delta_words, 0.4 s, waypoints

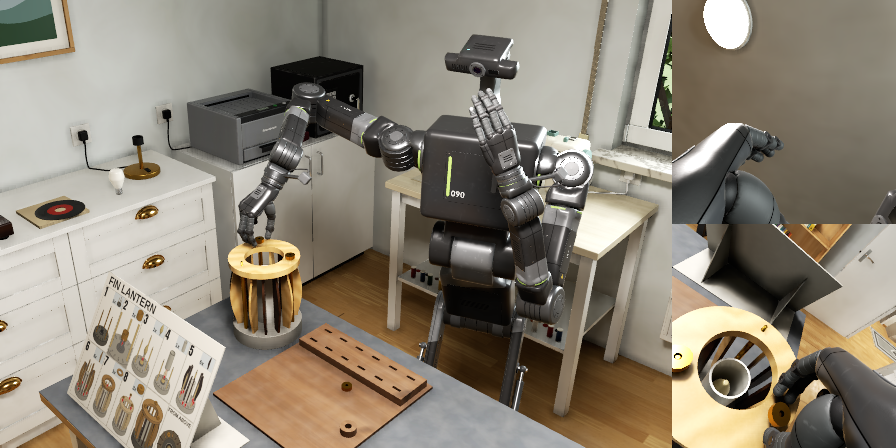R -197 804 1560, 0 100 1, -76 1 -65, 32, tips 15 23 125, 24 71 126, 6 71 125, -10 41 65, -22 39 59. L 329 431 1435, -34 -53 78, 21 76 61, 96, tips 15 12 123, 21 -106 124, 4 -106 125, -13 -107 122, -28 -104 102. Base. Camera 1885, 0 44 90, 100 0 0

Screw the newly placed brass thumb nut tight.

R left 1 up 1 tipnear 1 ccw 34 close 1t500500500i500500500m500501500r500500501l500500500 L left 1 near 1 tipaway 0 B500500500
